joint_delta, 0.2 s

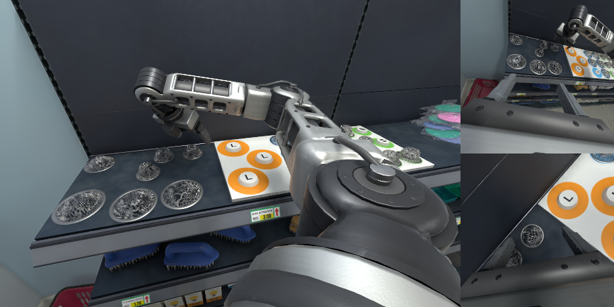R joints 87 64 -79 98 -122 112 -72, 459 -451 1098, 7 -55 -83, -99 -12 0, 97. L joints 96 44 -66 129 -93 59 38, 374 -5 1247, 38 -73 -57, -84 -53 12, 83. Torso joints 479. Base. Head -58 33. Camera 88 -75 1373, 45 -71 -54, -85 -53 0

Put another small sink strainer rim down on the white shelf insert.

R526449465468509500527500 L500499500500499500501500 B500500500
